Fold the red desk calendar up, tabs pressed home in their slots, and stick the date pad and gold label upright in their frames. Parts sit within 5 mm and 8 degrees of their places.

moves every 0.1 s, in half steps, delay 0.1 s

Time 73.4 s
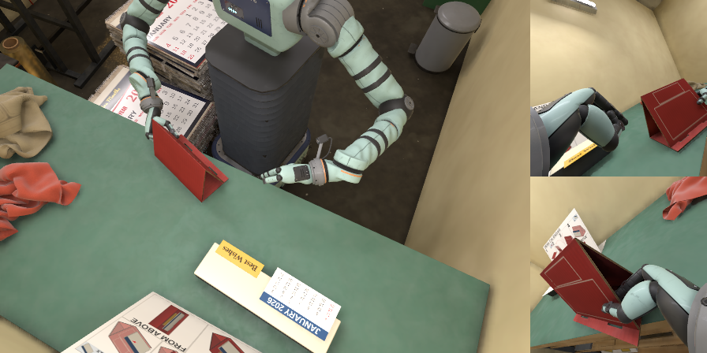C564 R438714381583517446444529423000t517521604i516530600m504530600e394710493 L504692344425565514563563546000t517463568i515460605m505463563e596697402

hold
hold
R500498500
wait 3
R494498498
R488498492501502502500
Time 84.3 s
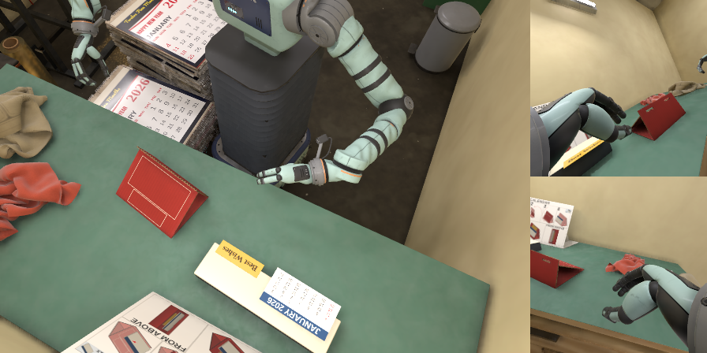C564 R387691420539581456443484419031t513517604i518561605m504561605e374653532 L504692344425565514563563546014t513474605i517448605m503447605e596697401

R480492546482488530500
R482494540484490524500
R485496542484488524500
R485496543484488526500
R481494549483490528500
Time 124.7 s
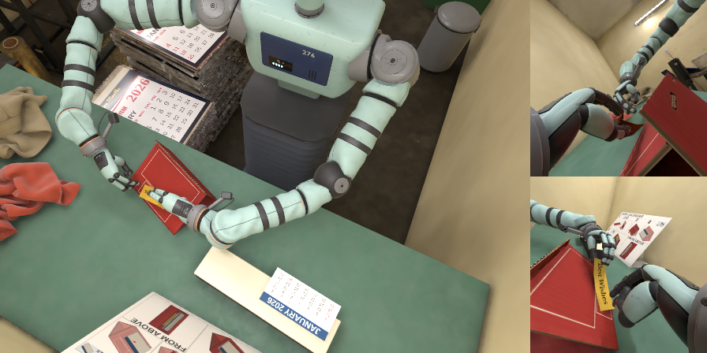C564 R419710348555583494522478405000t518537567i517547606m504543601e396657441 L440707335443570544574567489024t512473605i518437604m509434605e546693344

Rm500503504 L505494504
hold
hold
L497502495
L491508489
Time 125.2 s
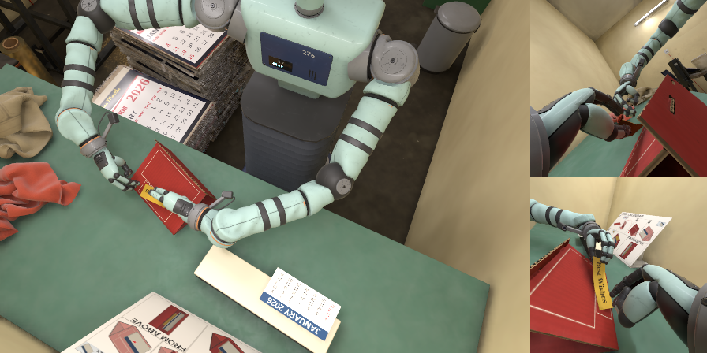C564 R419710348555583494522478405000t518537567i517547606m503547605e396657441 L440707335443570544574567489024t512473605i518437604m509434605e548692343

L489510488
L490508491
L491508489
L491508489
L491508489
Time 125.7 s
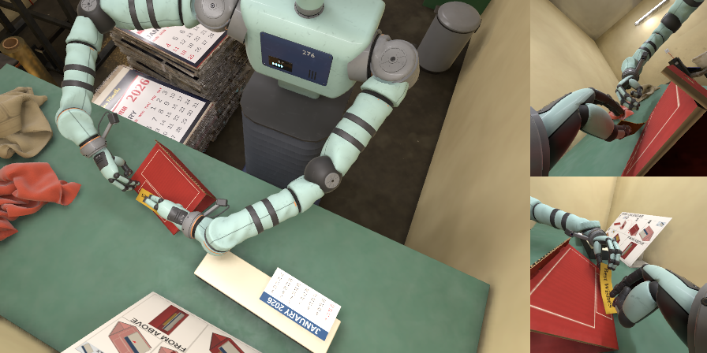C564 R419710348555584494522478405000t518537567i517547606m503547605e396657441 L437710332443569544574567489024t512473605i518437604m509434605e540689345

L492508491
L497504497
hold
hold
hold
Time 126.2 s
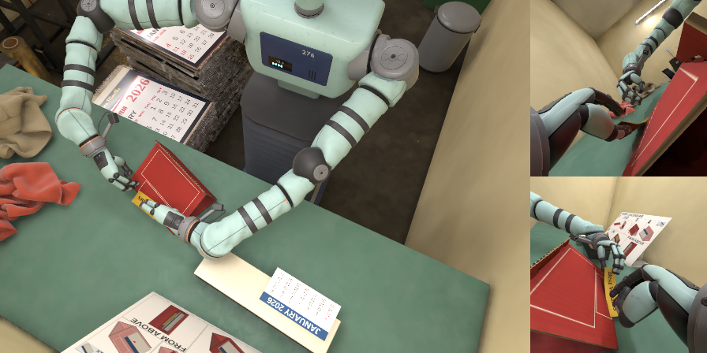C564 R419710348555583494522478405000t518537567i517547606m503547605e396657441 L435712330443570544574567489024t512473605i518437604m509434605e533683348

hold
hold
hold
hold
hold
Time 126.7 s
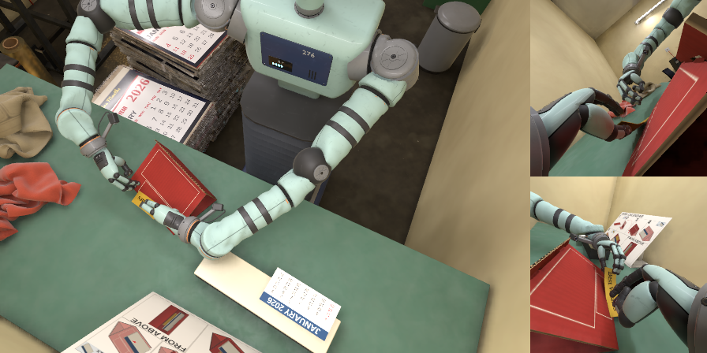C564 R419710348555583494522478405000t518537567i517547606m503547605e396657441 L435712330443570544574567489024t512473605i518437604m509434605e533683348

Rm500494495
Rm501485490
Rm501484489
Rm501488489
Rm500493491
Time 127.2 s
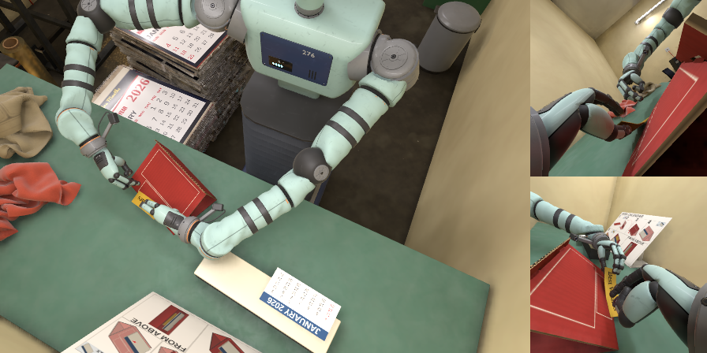C564 R419710348555583494522478405000t518537567i517547606m504532595e396657441 L435712330443570544574567489024t512473605i518437604m509434605e533683348

Rm500497493
Rm500498494
Rm500499494
Rm500499494
Rm500499494
Rm500500494
Rm500500494
R502498499m500500494
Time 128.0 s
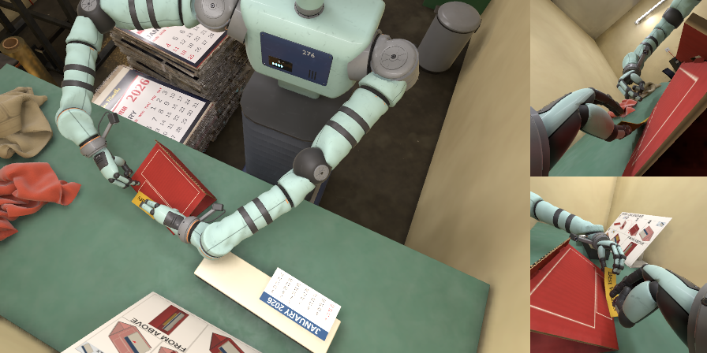C564 R419710348555583494522478405000t518537567i517547606m504527580e396657441 L435712330443570544574567489024t512473605i518437604m509434605e533683348

R496506484m500500493
R490516470m500500493
R487524461m501501494
R486526458
R486526458m500500498
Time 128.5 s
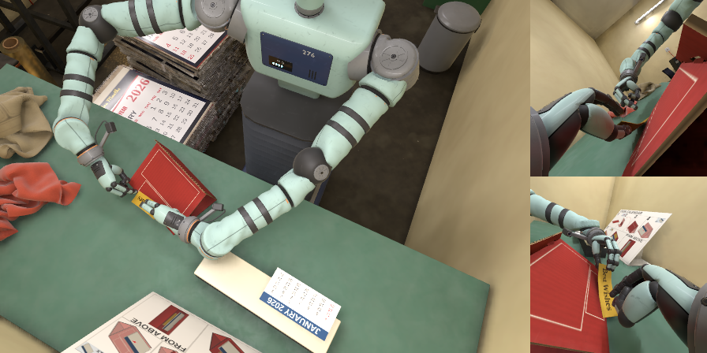C564 R417714342555583494522478405000t518537567i517547606m504528571e397661435 L435712330443570544574567489024t512473605i518437604m509434605e533683348

R491526462
R506524475
R517520491
R522512504
R522504511
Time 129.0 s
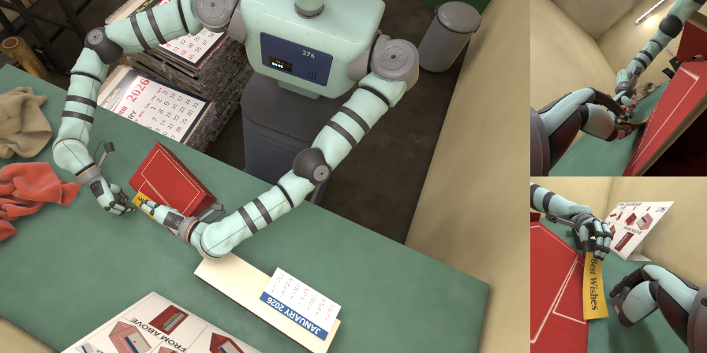C564 R416722333555583494522478405000t518537567i517547606m504528570e400668425 L435713330443570544574567489024t512473605i518437604m509434605e533684348

R521500515502500501500
R518496516
R516494515500500500500
R516492515
R515492513
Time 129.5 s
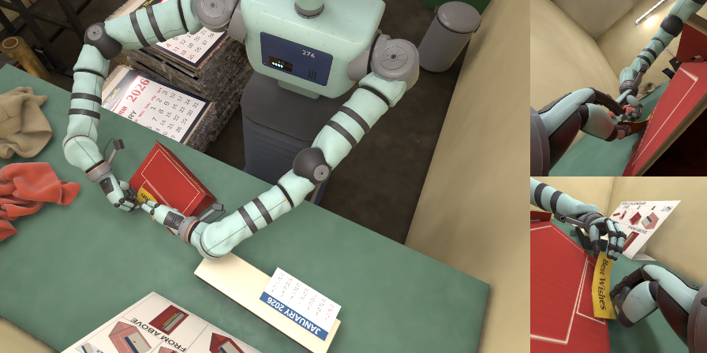C564 R420723337555584494522479405000t518537567i517547606m504528570e399667429 L435712330443570544574567489024t512473605i518437604m509434605e533683348

R513492512i501499499
hold
R505494504
hold
hold
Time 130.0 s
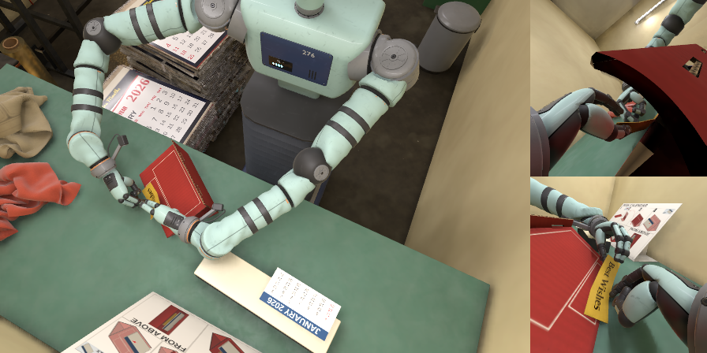C564 R423722339555583494522479405000t518537567i518546605m504528570e398666431 L435712330443570544574567489024t512473605i518437604m509434605e533683348

R493486504i499501501
R484474510498500501500 L507492504
R486466531490498505500 L508478502
R493462556481496509500 L507464498
R499458571474494509500 L507456496
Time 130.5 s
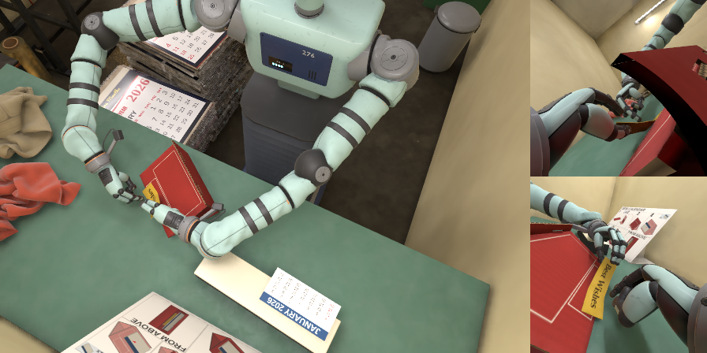C564 R420718342553584492523476406000t518537567i517547606m504528570e397663436 L435711330444570544574567489024t512473605i518437604m509434605e534684347

R504458576474494511500 L506452495499498502500
R506460577472494510500 L505454491501494502500
R510464576472492510500 L502458488503490503500
R524476574471492512500 L497462482503486505500
R537484572469492512500 L494466479505480506500
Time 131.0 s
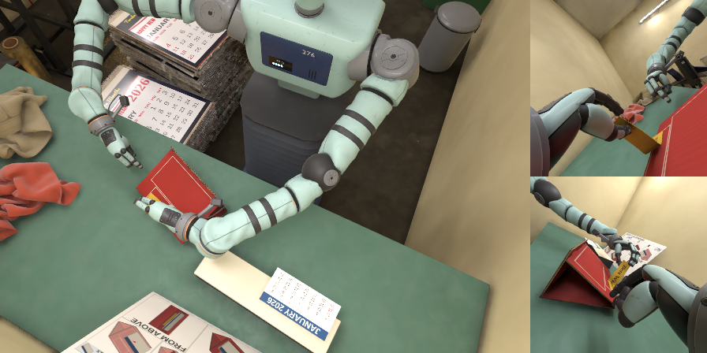C564 R419708361545585472531456416000t518537567i517547606m504528570e397654459 L435700327441569542574567493024t512473605i518437604m509434605e538683343

R545490572467492511500 L492470477506474506500
R550494569469492512500 L491472474506472506500
R556496563472492510500 L489476476506472506500e510500495
R562498556472492510500e515488534 L490480478505474506500
R566500545474494509500 L495486488503484505500
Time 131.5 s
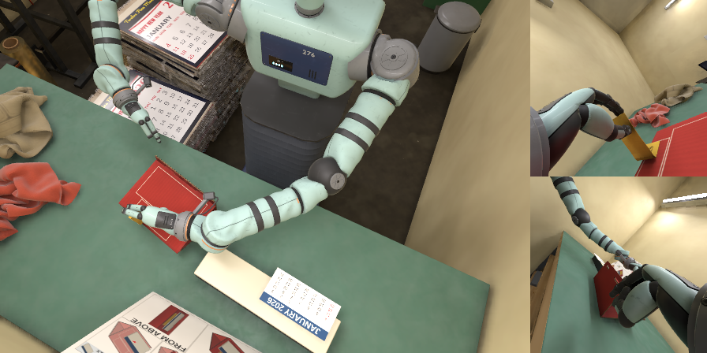C564 R432706380537578449543437435000t518537567i517547606m504528570e403643476 L431692319428563529569571515024t512473605i518437604m509434605e543684341

R567498535479494506500
R555498525484496506500
R540498518488496505500
R524498511
hold
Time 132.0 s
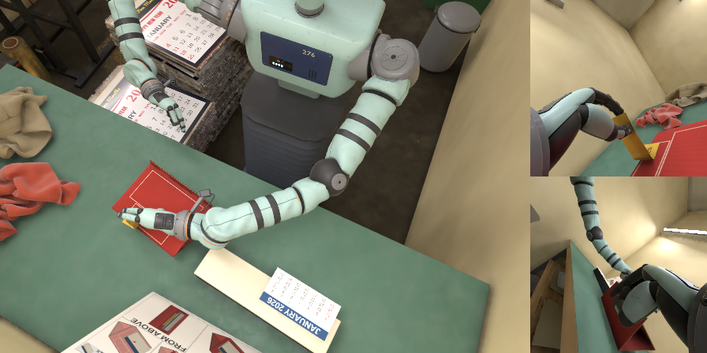C564 R445706387534571439549431447000t518537567i517547606m504528570e405651484 L430691318426562526567572519024t512473605i518437604m509434605e543684341

R504496501500500500500
R502496501
hold
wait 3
L502498501
hold
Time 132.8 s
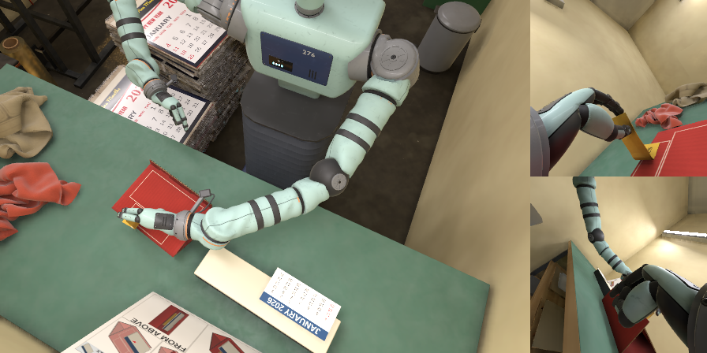C564 R446706387534571439549431448000t518537567i517547606m504528570e405651484 L430691318426562526567572519024t512473605i518437604m509434605e543684341

hold
hold
Rm500504510
Rm500507513 L504496501
Rm500508513
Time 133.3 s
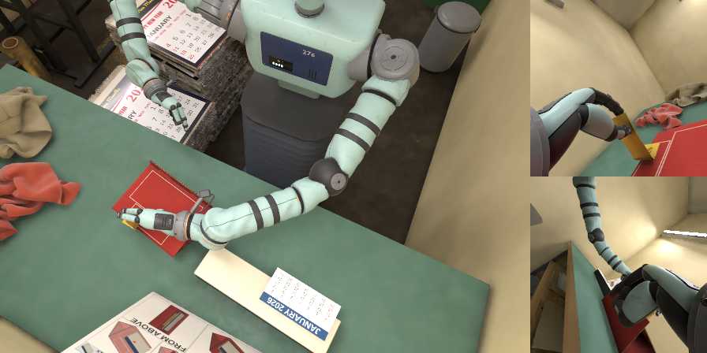C564 R446706387534571439549431448000t518537567i517547606m504528572e405651484 L430691317426562526567572519024t512473605i518437604m509434605e542684341

Rm500506510
Rm500504507
Rm500502506
Rm500502506
Rm500502506
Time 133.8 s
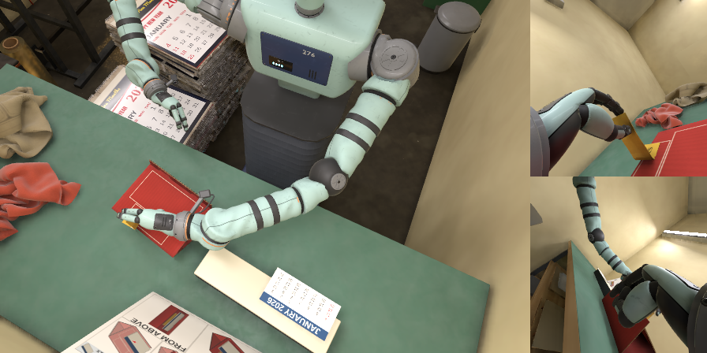C564 R446706387534571439549431448000t518537567i517547606m504538590e405651484 L430691317426562526567572519024t512473605i518437604m509434605e542684341

Rm500502505
Rm500503505
Rm499503505
Rm499503505
Rm500502504
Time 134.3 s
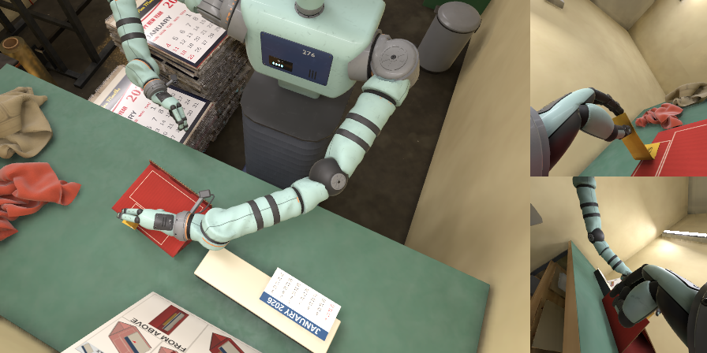C564 R446706387534571439549431448000t518537567i517547606m504541598e405651484 L430691317426562526567572519024t512473605i518437604m509434605e542684341

Rt500500507i501506501m500504503
Rt498493525i501520503m500514506
Rt496472536i501533501m499527506
Rt496456528i500534497m500536503
Rt497460512m500533499
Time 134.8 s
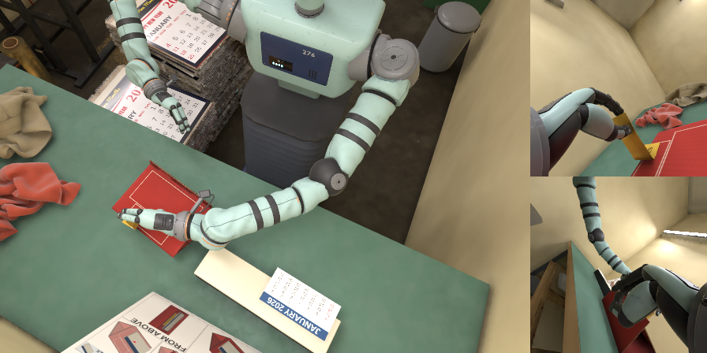C564 R446706387534571439549431448018t516531592i518567609m503557607e405651484 L430691317426562526567572519024t512473605i518437604m509434605e542684341

Rt499478500
Rt499490498m500509498
hold
hold
R480492498497500495500t500506501i500495501m500497500
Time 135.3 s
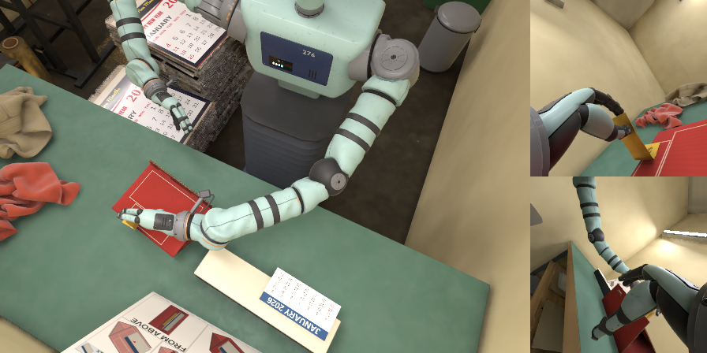C564 R446706387534571439549431448081t513490603i518589604m503589606e405651484 L430691317426562526567572519024t512473605i518437604m509434605e542684341

R456488493495500488500t500511501i500490501m500492500
R441486488494502484500t500515501i500487501m500489500
R429484485493502481500t500512500i500489500m500489500
R427482486493502481500t500511500i500490500m500488500
R427482484493502481500t500512500i500490500m500488500
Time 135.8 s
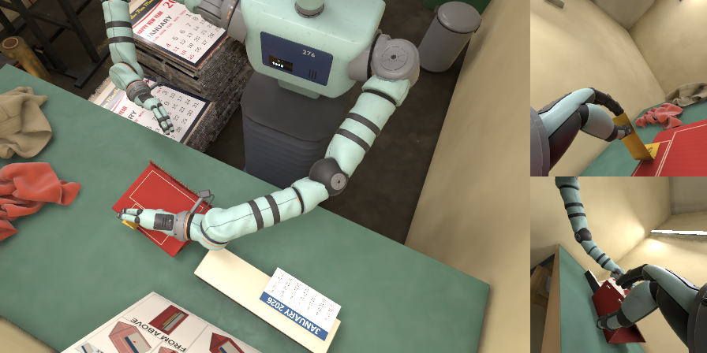C564 R434704384542564436540423450060t513504605i518575606m503579605e404652482 L430691317426562526567572519024t512473605i518437604m509434605e542684341

R437486475491504481500t500512500i500489500m500488500
R448492463491504481500t500504500i500494500m500489500
R473500450493502481500t500503500i500494500m500494500
R496508438494502484500t500502499i500496499m500499499
R506512433496504486500t501514497i499490498m500497499
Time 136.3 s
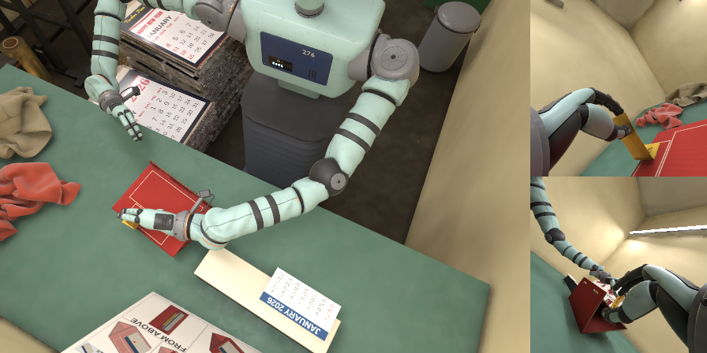C564 R418701375552550431524414456033t513516605i518562606m503562606e402665476 L430691317426562526567572519024t512473605i518437604m509434605e542684341

R510510434496504486500t500501500i500498500m500499500
R512508441495502490500t501508498i500495499m500495499
R516506448496502493500t500495501i500504501m500500501
R519502458
R521500467
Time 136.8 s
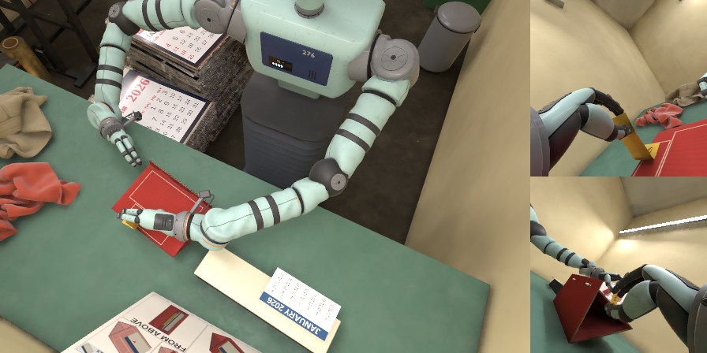C564 R420705358557540429513410459020t513524603i518555605m503558605e402681464 L430691317426562526567572519024t512473605i518437604m509434605e543684341

R521498471500502500500
R523498473
R522498475m500500499
R520498477
R512496487
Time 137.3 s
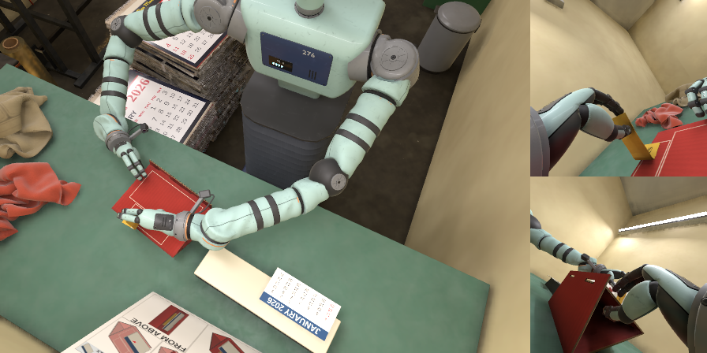C564 R426705349557540428512410459028t513519604i518559606m503560606e403686457 L430691317426562526567572519024t512473605i518437604m509434605e543684341

hold
R503496503
hold
Rt500502500i500496500m500498500
Rt500505500i500494500m500496500
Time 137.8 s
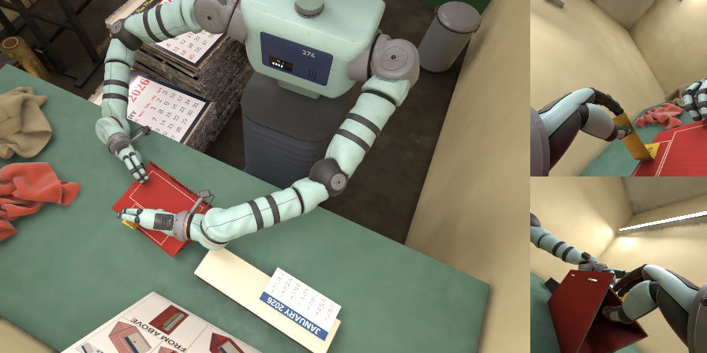C564 R427705347557540428512410459028t513519604i518559606m503560605e403687456 L430691317426562526567572519024t512473605i518437604m509434605e542684341

Ri500494499
Rt500504500i500494499m500496500
Rt500504500i500495500m500496500
Rm500496500
Rt500504500i500496500m500496500
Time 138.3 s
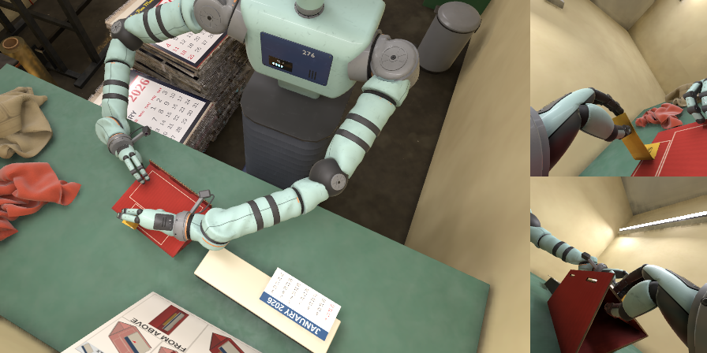C564 R427705347557540428512410459014t513525604i518550605m503554605e403687456 L430691317426562526567572519024t512473605i518437604m509434605e542684341

Rt500504500i500495500m500496500
Rt499504500i500495500m500496500
Rt499504500i500495500m500496500
Rt500504500i500500499m500496500
Rt500504500i500500499m500496500
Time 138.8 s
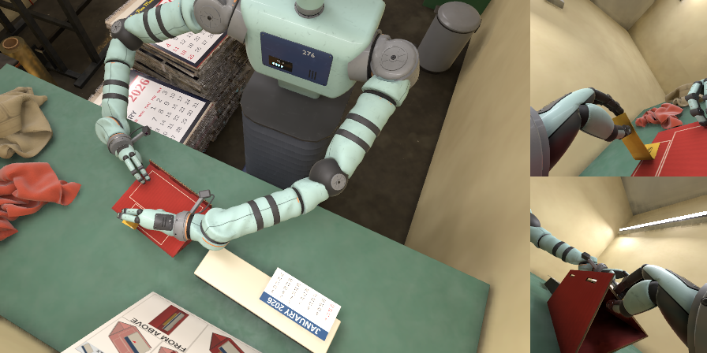C564 R427705347557540428512410459004t512530604i518546606m503548605e403687456 L430691317426562526567572519024t512473605i518437604m509434605e542684341

Rt500499500m500495500
Rt501506498i500494498m500499499
Rt502520491i499486494m500495496
Rt504531484i498479490m501491494
Rt505532481i498478488m501489494
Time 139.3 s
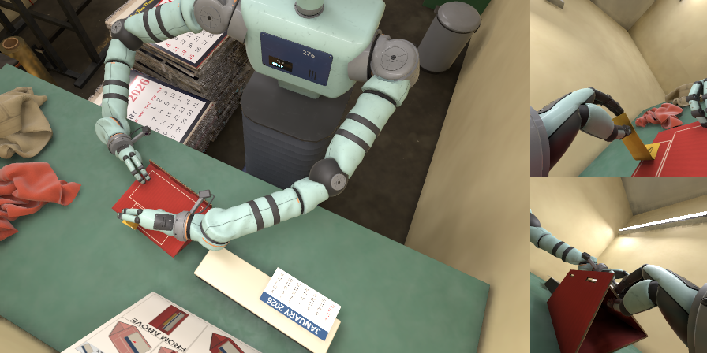C564 R427705347557540428512409459000t513533604i518545605m503546604e403687456 L430691317426562526567572519025t512473605i518437604m509434605e542684341

Rt504531482
hold
Rm499492495
Rm499493496
hold
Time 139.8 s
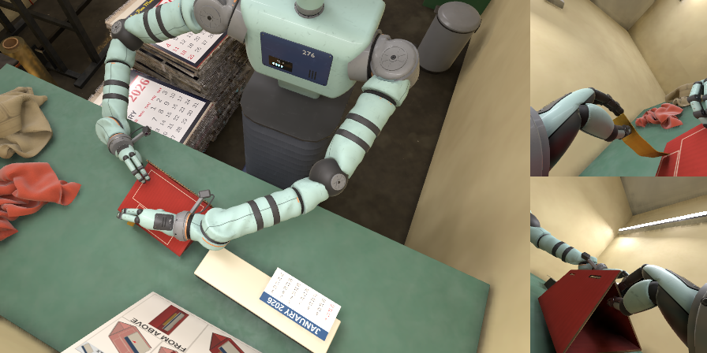C564 R427705347557540428512409459000t514534604i517545605m503542603e403687456 L430691317426562526567572519024t512473605i518437604m509434605e542684341

hold
hold
R501498502502500501500 L503498503499500498500
R499498504502500499500 L501500504497500497500
R496496505502500499500 L501502504497500495500
